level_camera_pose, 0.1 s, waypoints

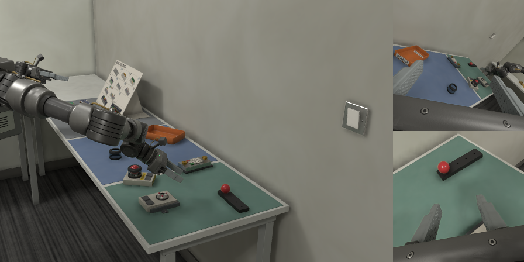R -43 722 1476, 81 58 3, 4 0 -100, 58. L -642 509 2071, 96 7 -26, -22 -35 -91, 110. Base. Camera 826, 1 35 94, 100 -3 0
R489680619581558503504500400058 L340627768596507474478465409110 B500500500

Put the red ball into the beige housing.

R515681626582558502502501400057
